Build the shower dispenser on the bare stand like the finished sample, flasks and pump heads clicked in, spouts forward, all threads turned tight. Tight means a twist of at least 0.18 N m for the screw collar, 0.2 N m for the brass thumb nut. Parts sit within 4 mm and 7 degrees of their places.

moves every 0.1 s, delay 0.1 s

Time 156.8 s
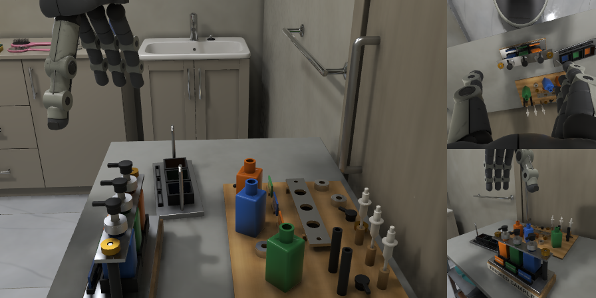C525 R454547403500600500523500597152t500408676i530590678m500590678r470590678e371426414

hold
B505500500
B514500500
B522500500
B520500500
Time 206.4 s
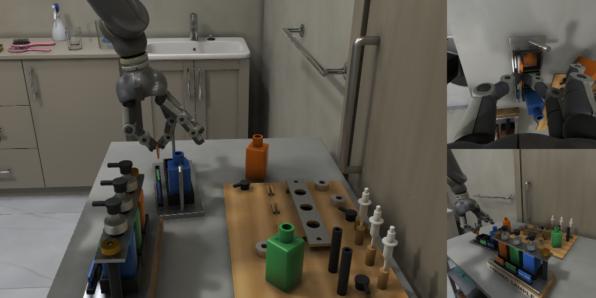C525 R461607492518598501598482511000t500488675i530601674m500510678r470599675e405461449

R499511500
R500504500500500500500
hold
hold
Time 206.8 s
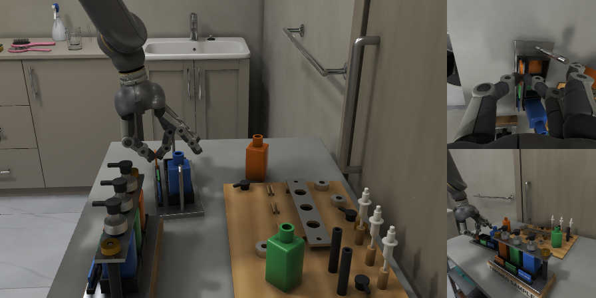C525 R460613493518598503597482516000t500488675i530601674m500510678r470599675e407464452

hold
R500500499
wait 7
R500501500
hold
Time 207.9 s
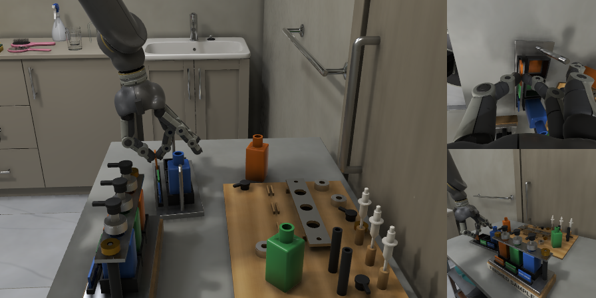C525 R460613492518598502597482516000t500488675i530601674m500510678r470599675e407464452

hold
hold
R500504499501500498500
R500508499501500497500
R499508500501500498500
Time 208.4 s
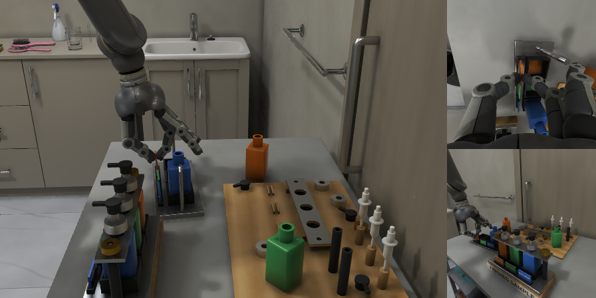C525 R461614492519598503597481516000t500488675i530601674m500510678r470599675e407464453

R500507500
R500506500
R499504500
R500502500
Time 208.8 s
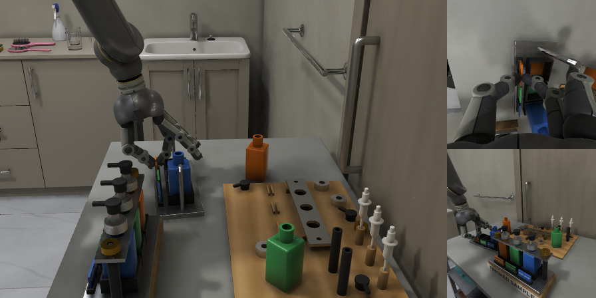C525 R461618492521598504597479515000t500488675i530601674m500510678r470599675e408466455

R500501499
hold
R500500500
hold
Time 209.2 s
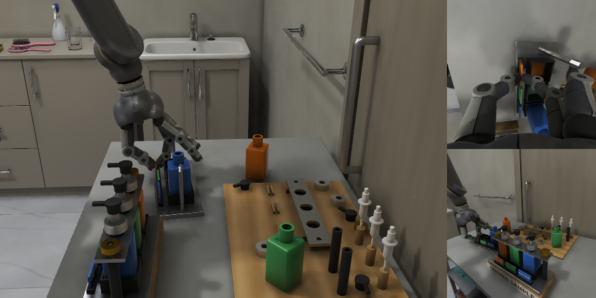C525 R460618492521598504597479515000t500488675i530601674m500510678r470599675e408466456

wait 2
R499500500t500505498i500503498m500493497r500499500
R498500499t500499500i500501500m500499500r500499500
R498500499t500498500m500501500r500501500
Rt500497500m500502500r500501500
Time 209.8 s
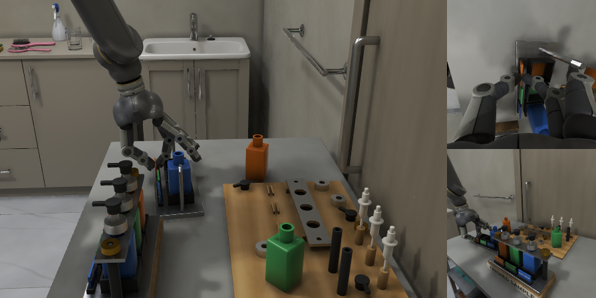C525 R460619492521598504597479515001t500487675i530601675m500511678r470597675e408466456

R502499500t500497500m500503500
R505497501m500503500r500501499
R505498501t500499500i500508495m500503500r500509494
R504499501
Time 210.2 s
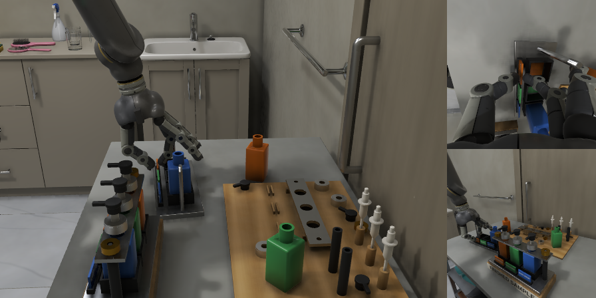C525 R461618492521598504597479515006t500484675i530602674m500513678r470599675e408466456

R502499500
R501497500i500503498m500504501
R500494500
R500492500i500506496r500506496
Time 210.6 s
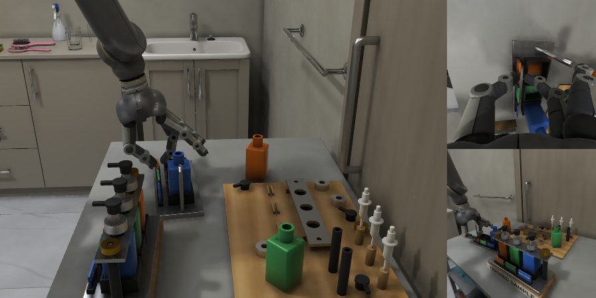C525 R462617493521598504597479515008t500484676i530610669m500515678r470608669e408466455

Rt500499500i500507494r500510494
R500498500i500510492m500499500r500511492
Ri500509493m500499500r500510492
Rr500506495
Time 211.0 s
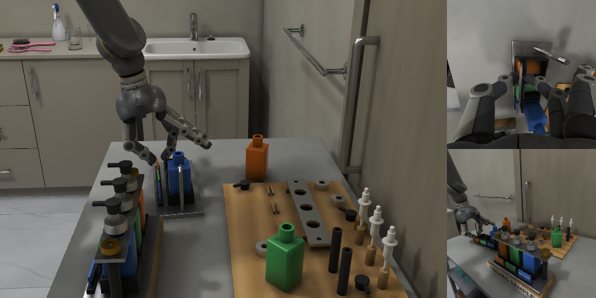C525 R462615493521598504597479515009t500483676i530614666m500516678r470618663e407465454

R500499499t500495500i500505496m500505500r500509492
R504494499500501501500t500487500i500505495m500513500r500508493
R510487500500503501500t500479500i500504496m500521500r500504496
R525474501500506502500t500474500i500505496m500526500
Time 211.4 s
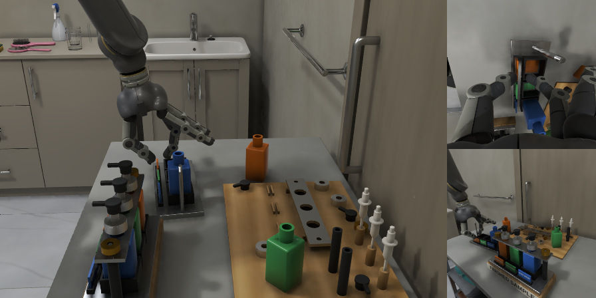C525 R463613492520598504597480514023t500476676i530620661m500522678r470624658e408464453

R540463502499509504500
R552465502499512506500t500487500
R557475503500513506500
R559486503500514506500e535525500
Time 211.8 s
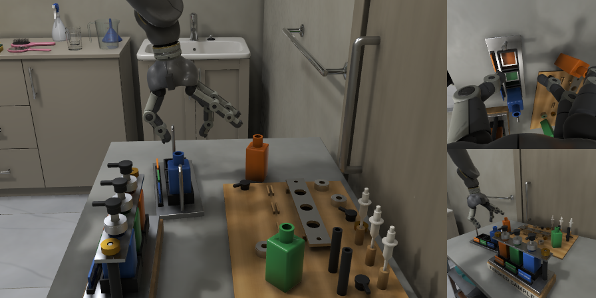C525 R482599493514599500599486499067t500454676i530625657m500544678r470625657e412465447

R559495502500514506500
R558500501501513505500
R555500501501513504500
R546499502501511503500
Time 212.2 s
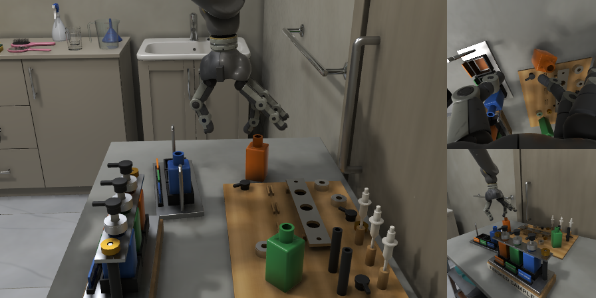C525 R507597494504600499598496479069t500453676i530625657m500545678r470625656e428478449

R538499502502509503500
R524500501
R512500500501502500500
hold
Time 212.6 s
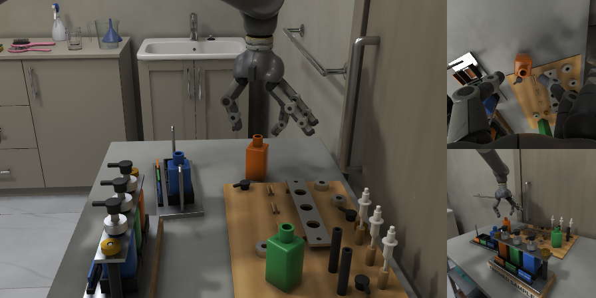C525 R521597494499600500595501468069t500453676i530625656m500545678r470625656e439493451

R501499500500501499500
R501500500
hold
hold
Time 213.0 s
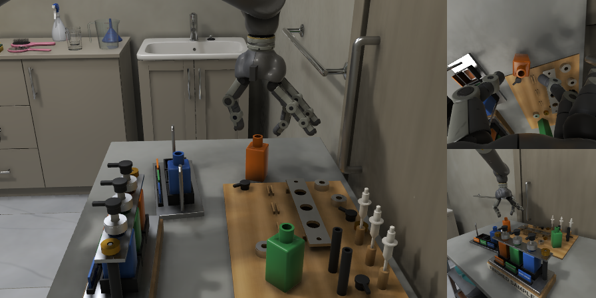C525 R522597494500600500594500467069t500453676i530625656m500545678r470625656e439494451

R500512500t500503500m500497500
R501524499t500505500m500495500
R501530499
R501526499t500505500m500495500
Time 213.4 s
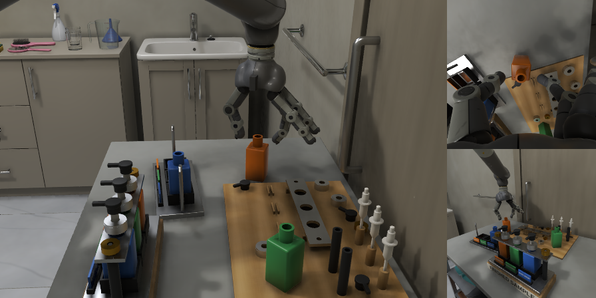C525 R522604494500600500594500467064t500455676i530625656m500542678r470625656e441496451

R499520499t500505500m500495500
R499513500t500505500m500495500
R500507500t500505500m500495500
Rt500505500m500495500
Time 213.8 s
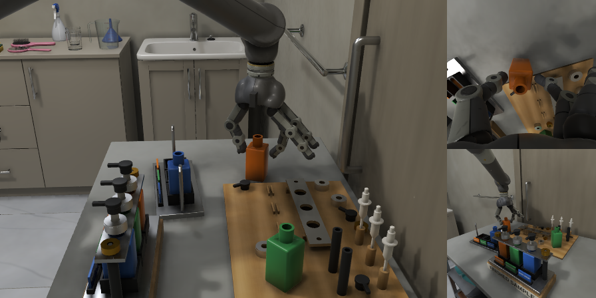C525 R522612494500600500594500467053t500460676i530625656m500537678r470625656e443501452

Rt500505500m500495500
Rt500505500m500495500
Rt500505500m500495500
Rt500501500m500499500
Rt500516495i500496503m500477492r500496504
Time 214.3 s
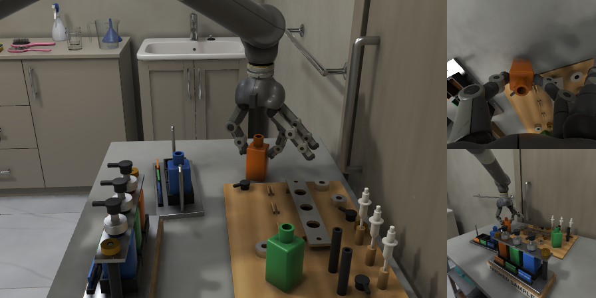C525 R522612494500600500594500467043t500465676i530625656m500532678r470625656e443501452

R500499500t500531488i500493506m500455479r500493506
R500493500t500541480i500493506m500442465r500493506
R499485500t500540481i500492506m500443466r500492506
R495475500500499500500t500540482i500492506m500442466r500492506
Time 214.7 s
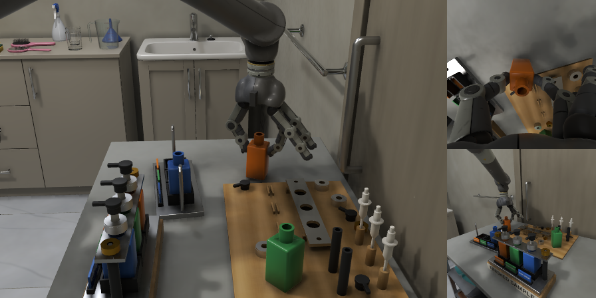C525 R522610494500600500594500467039t500468675i530619662m500530677r470619662e442500452

R489470500500497500500i500492506r500492506
R474476501500492500500i500492505r500492505
R457488501500488500500i500492505r500492505
R446495501500485500500i500492505r500492505
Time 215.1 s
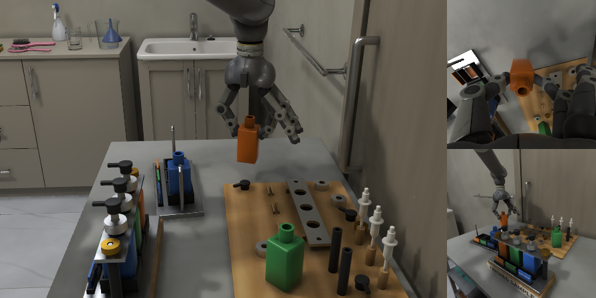C525 R514600495500600500597500475038t500469675i530609669m500530677r470609669e437490450

R441498501499483501500i500492505r500492505
R440500501499482501500i500492504r500492504
R442500501500483501500
R450499500500486501500
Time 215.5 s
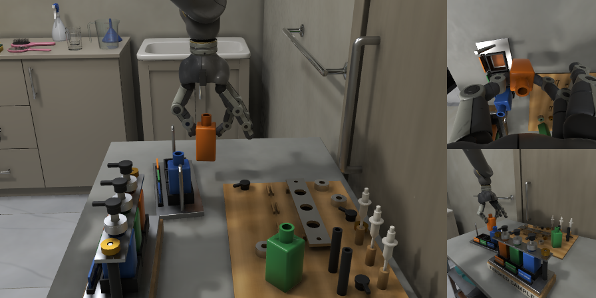C525 R488599495501600500600499501038t500469675i530599674m500530677r470599674e425474447

R460499501499489501500i500496501m500442465r500496502
R476500501499493501500
R489500501500497501500
R496500499500499501500
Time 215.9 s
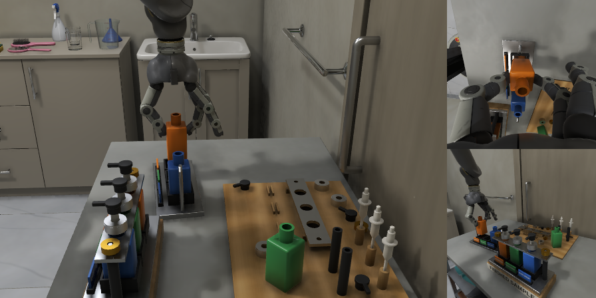C525 R473599496501600500599499516038t500469675i530594676m500530677r470595676e416467445

R499500499
hold
hold
hold
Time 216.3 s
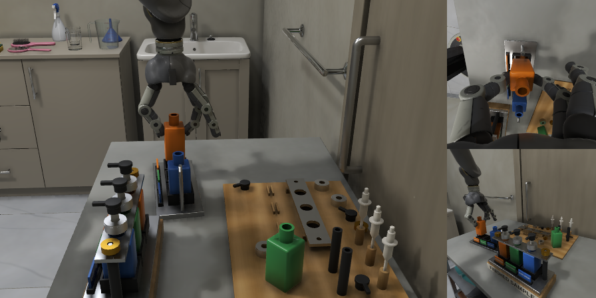C525 R472599496500600500599500516038t500469675i530594676m500530677r470595677e416466445

R499505500500500499500
R498509501501500497500
R499510501
R499508499
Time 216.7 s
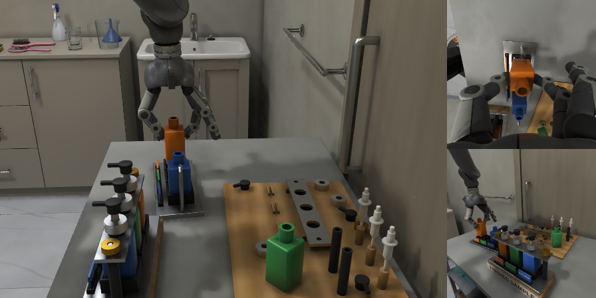C525 R472602496503600501599497516038t500469675i530594676m500530677r470595677e416467445

R500506499
R500504500
hold
hold
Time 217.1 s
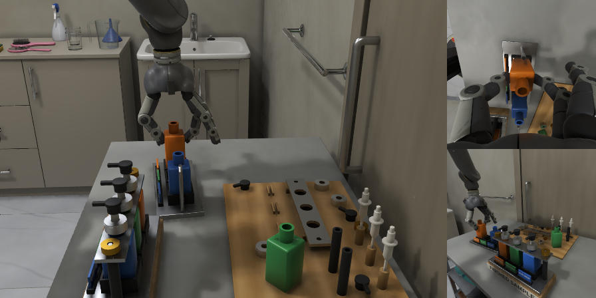C525 R472604496503600501599497516038t500469675i530594676m500530677r470594677e417468446

hold
R500506500
R500513500
R500515500
R500513500
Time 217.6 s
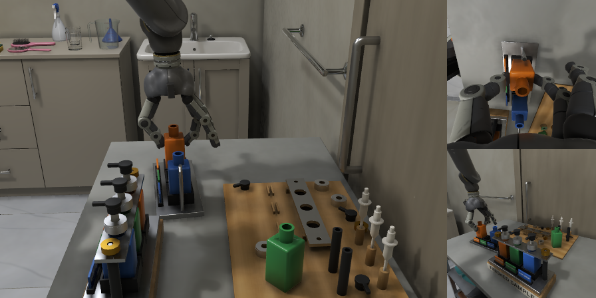C525 R472607496503600501599497516038t500469675i530594676m500530677r470594677e418469447

R500510500
R500512500
R500513500
R500513500
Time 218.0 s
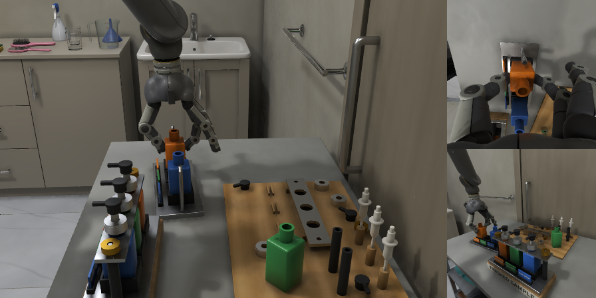C525 R472610496503600501599497516038t500469674i530594676m500530677r470594677e420470448

hold
R500512500
R500508500
R500504500
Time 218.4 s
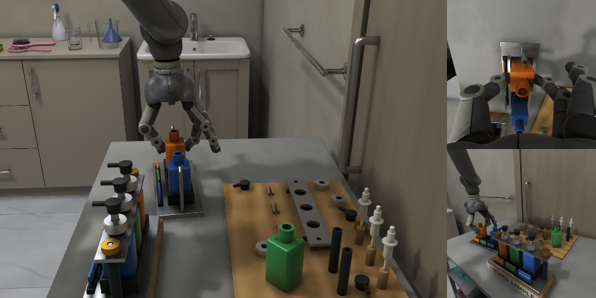C525 R472610496503600501599497516038t500469674i530594676m500530677r470594677e420470448

R500504500
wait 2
R500501500
R499498500
hold
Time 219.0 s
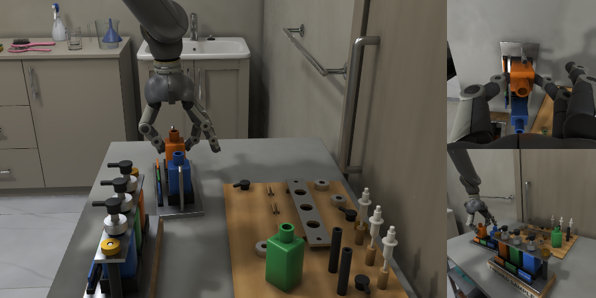C525 R472609496503600501599497516038t500469674i530594676m500530677r470594677e419470448

hold
R499499500t500521493m500467488
R500500500t500499500m500499500
Rt500498500m500501500
Rt500498500m500502500
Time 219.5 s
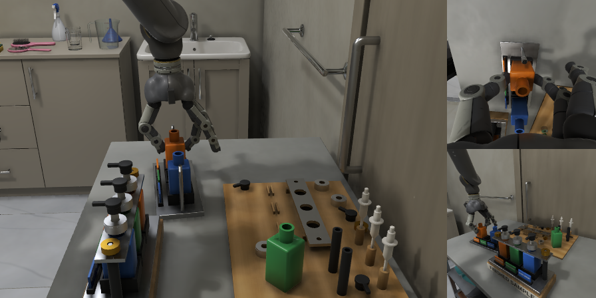C525 R472609496503600501599497516042t500467675i530594676m500532678r470594677e419470448

R500499500t500497500m500502500
R500497500t500492500i500509496m500507500r500509496
R500492500t500485501i500519490m500514500r500517491
R501485497500499500500t500488501i500518490m500511500r500517490
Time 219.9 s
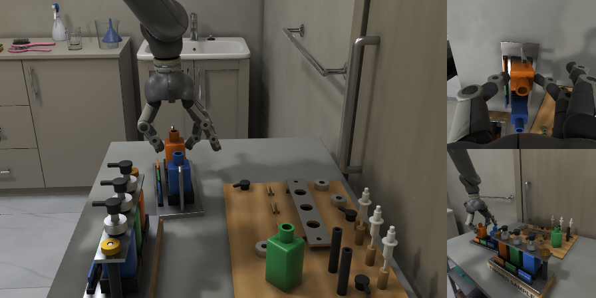C525 R472608496503600501599497516051t500462675i530598674m500537678r470599675e419470448

R506474488500493500500i500516490r500515490
R513466476500485500500t500497500i500513491r500513491
R521471462500477501500i500511492r500512491
R527483452499470501500i500507494r500508493
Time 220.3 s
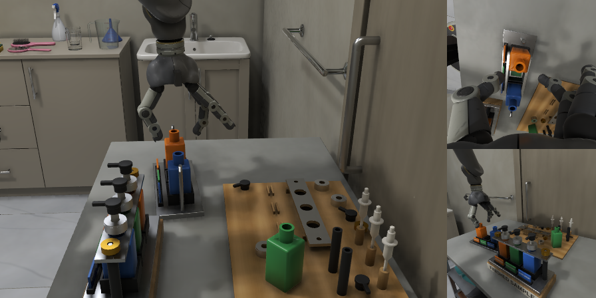C525 R476596489503600501595497532070t500453676i530620661m500545678r470619662e415465441

R530493447499467501500
R530498446499466501500
R530500446499466500500i500503497
R530501447500466500500i500504496
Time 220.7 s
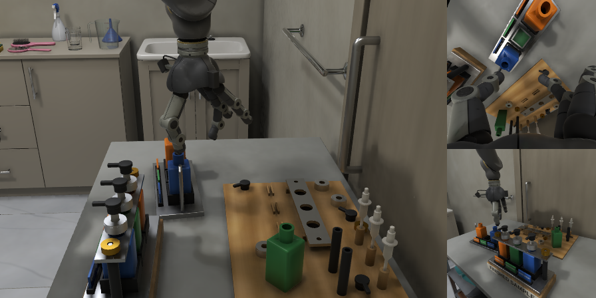C525 R489593465501600501567498574070t500452676i530622660m500546678r470624657e419464426

R530501447500466500500
R530500446499466500500
R529500446499466500500
R530500447499465500500
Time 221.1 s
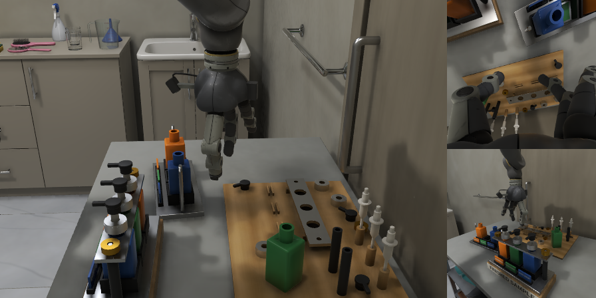C525 R502593442500600502521498598070t500452676i530622660m500546678r470624657e425468412

R530500447499466500500
R530500447499466500500
R529500447499466499500
R528501449499467499500
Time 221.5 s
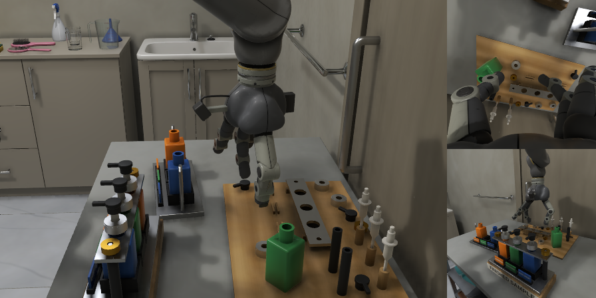C525 R515593418499600501468499595070t500452676i530622660m500546678r470624657e431475398

R525501456499472499500
R520501466500478499500
R512501479500486500500
R505502490499493500500
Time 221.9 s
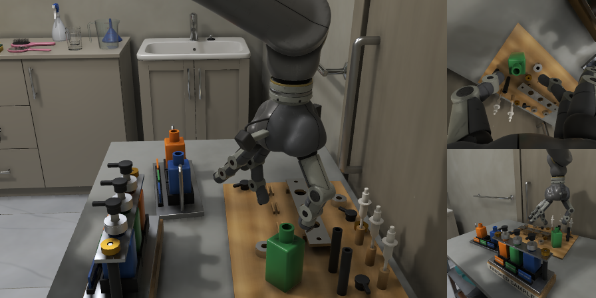C525 R525594400500600501435499576070t500452676i530622660m500546678r470624657e435484388

R502502497
hold
R500501500
hold
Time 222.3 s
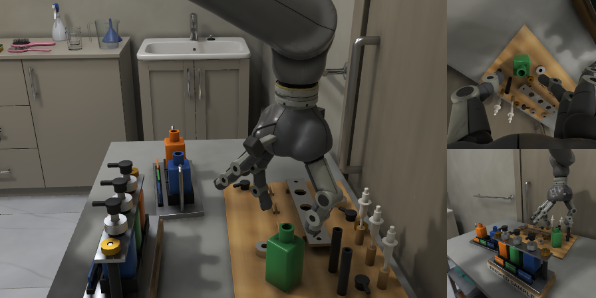C525 R526594399500600500432500573070t500452676i530622660m500546678r470624657e436485387

hold
hold
hold
R499512500t500505500i500503497m500495500
R499524500
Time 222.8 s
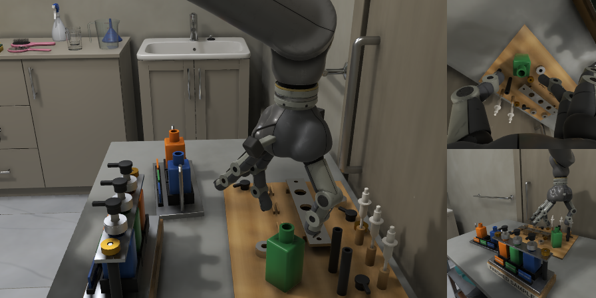C525 R526595399500600500432500573070t500452676i530622660m500546678r470624657e436485387

R499530501t500505500
R500527500t500505500m500495500
R499521500t500505500
R500513500t500505500m500496500
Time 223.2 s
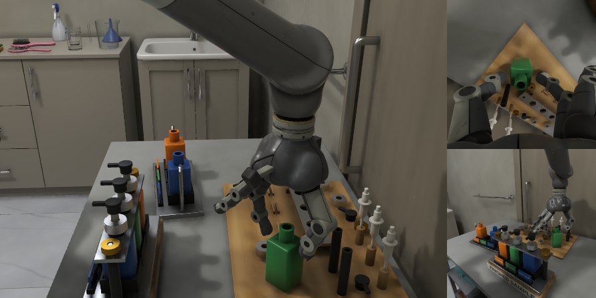C525 R525607399499600500432500573059t500458676i530621660m500540678r470624657e439490387

R500506501t500505500m500496500
Rt500505500m500496500
R500500500t500505500m500496500
Rt500505500m500496500
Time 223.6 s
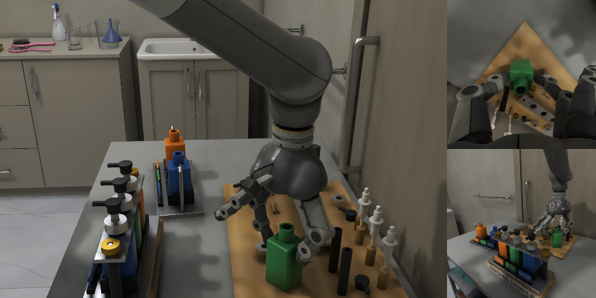C525 R525610399500600500432500573049t500463676i530621660m500535678r470624657e440492386

Rt500505500m500496500
Rt500505500m500496500
Rt500507498i500503497m500490497r500499501
R500498500t500522492i500500499m500466487r500494505
R500493501t500536484i500497503m500447472r500493506
